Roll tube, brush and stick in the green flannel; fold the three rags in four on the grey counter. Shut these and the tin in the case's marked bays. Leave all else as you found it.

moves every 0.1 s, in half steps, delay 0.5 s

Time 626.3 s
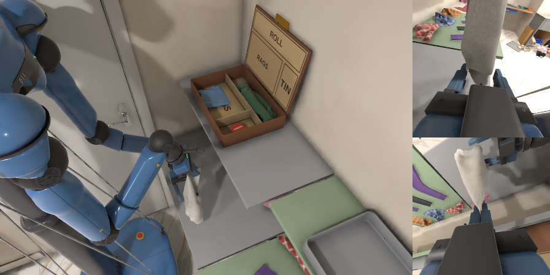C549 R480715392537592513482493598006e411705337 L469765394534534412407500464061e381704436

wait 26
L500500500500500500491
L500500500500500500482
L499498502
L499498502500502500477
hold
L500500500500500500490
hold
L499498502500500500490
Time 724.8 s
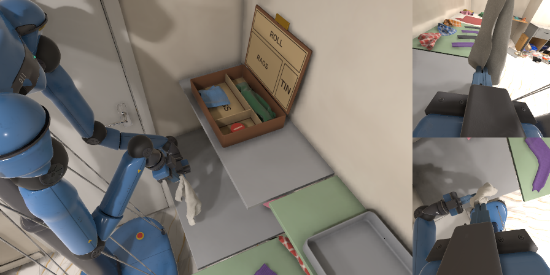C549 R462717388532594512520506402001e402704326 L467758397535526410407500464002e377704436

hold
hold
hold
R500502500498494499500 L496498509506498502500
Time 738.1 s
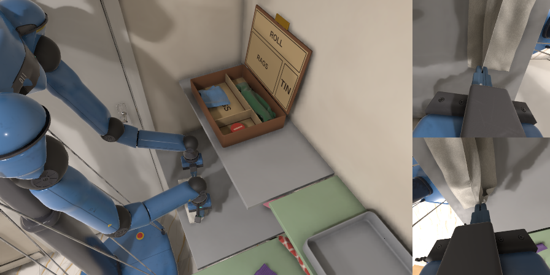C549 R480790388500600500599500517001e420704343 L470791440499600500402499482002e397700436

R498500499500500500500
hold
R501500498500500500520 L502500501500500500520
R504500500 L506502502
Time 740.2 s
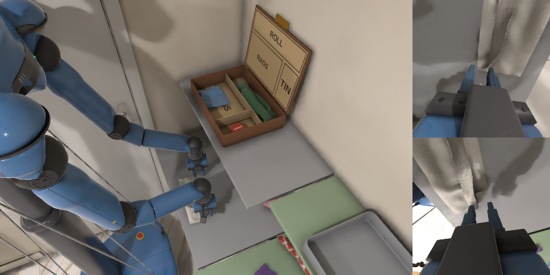C549 R485792389503600502599497517029e424703345 L477793441503600501402503483030e403698436

R495482481499514502500 L481482505498466499500
R496484483500514500503 L481484504498466499503
R491486484500514500500 L480486503498466499500
R489488485500514500500 L480488501498466499500
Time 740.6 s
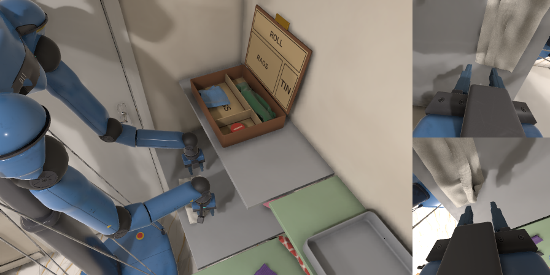C549 R485785386505600502600495508042e419704341 L473785442506600502406507468043e393702436

R490492487502514501500 L483492500498470499500
R491496490502512501500 L489496502498474499500
R492498493500508500500 L493498502498480499500
R495498496500506500500 L496498500500486500500
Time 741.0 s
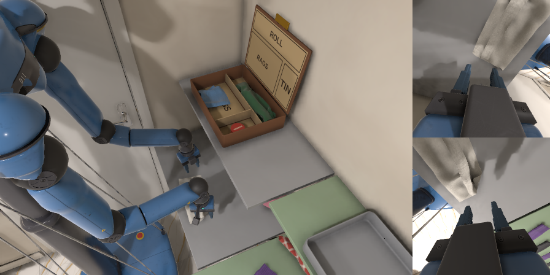C549 R484780382505600502600495497045e415704338 L468780443506600503417507444046e387703436

R499500497
hold
hold
hold
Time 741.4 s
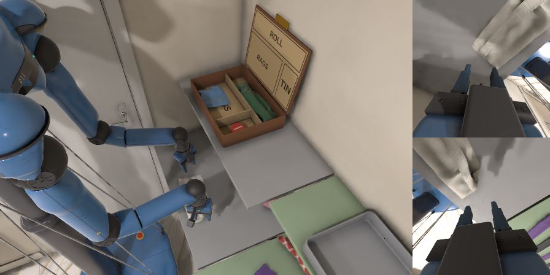C549 R482778379505600502599495487045e412705336 L464778444507600503433506426046e383704435

R500502506498494499503 L501502496500508500503
R501506513499488497505 L503506493501518498505
R502510522500482496500 L506512490503526499500
R501514526500480496503 L508516486503530499503
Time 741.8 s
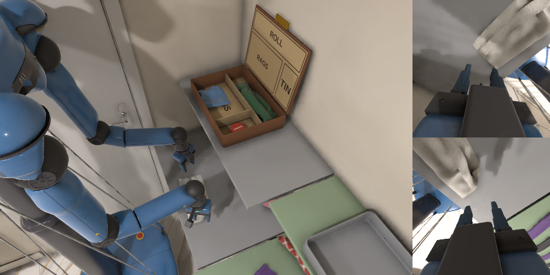C549 R481778378505600502599495484045e411705336 L464778444506600503437506422046e382704435

R501520526500478496500 L510520485503534497500
R498524527500476496503 L508524484503534497500
R496528526502476494500 L508528484505534498500
R495530528502478494500 L508530484505534498503
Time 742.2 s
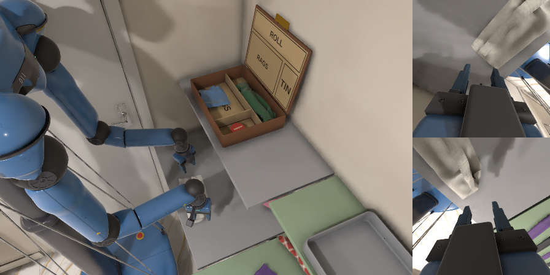C549 R481779380506600502599494491050e412705336 L464779443507600503431507428051e382704435

R495534530500482496500 L508534484503532499500
R493536529499484497500 L508536484503528499500
R493538523500488500500 L508538486503522499500
R495536518500492500500 L504536489502518501500
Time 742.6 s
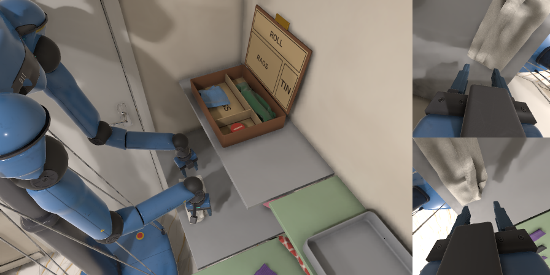C549 R481784386509600503599491508055e414705338 L466784439509599504415510448053e384704435

R498528510 L507528494
R503518503 L505520498
R503510499 L504508500
hold
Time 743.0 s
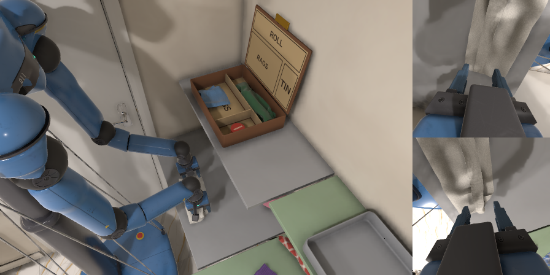C549 R480792392511599504597488522055e416704341 L468792436511599504405512470056e387703434

hold
L497500501500502500500
hold
L500500500500500500500
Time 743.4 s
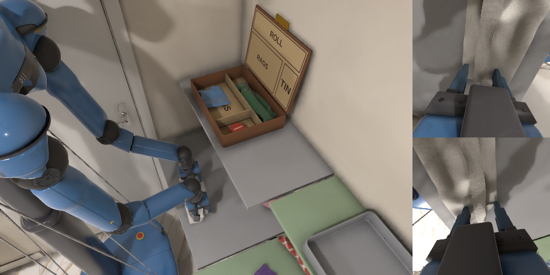C549 R480798394511599504596488524055e420703344 L470798435511599504404512475056e392702434

R502498501
R507500503 L506500500
R513500505501498498500 L514500503501500498500
R521498506 L523498507
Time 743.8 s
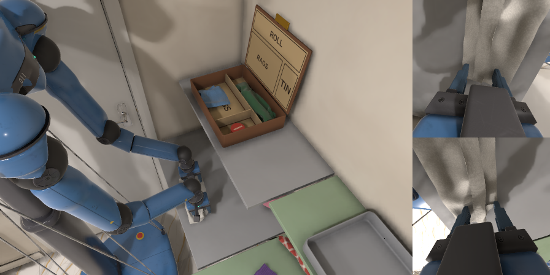C549 R480798394511599504596488524055e420703344 L470798435511599504404512476056e393702434

R526500506501500498500 L529498509501500498500
R529500507 L529500507501498498500
R529498507501500498500 L529498507501498496500
R528498506501500496500 L529498507501500496500
R528498506501500496500 L529498507501500496500
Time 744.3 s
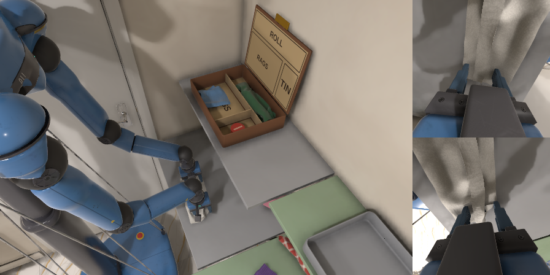C549 R482798395512599505596487524055e421703345 L471798435512599504404512476056e394701434

R526498506501500496500 L526498506501500496500
R522496504 L521498506
R516498502501500498500 L518498505501500498500
R512498502 L512498502501500498500
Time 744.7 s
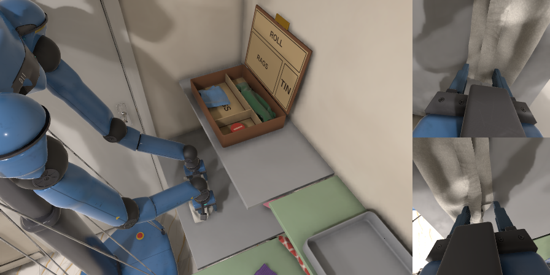C549 R488798396513599505596486524055e426702348 L477798437513599505404514475056e400699434

R506498502
hold
hold
hold
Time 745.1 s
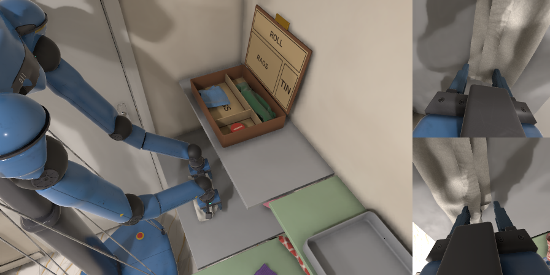C549 R493797397515599506596484524055e429701350 L483797438515599506404516475056e406697434

hold
R498500499
hold
hold
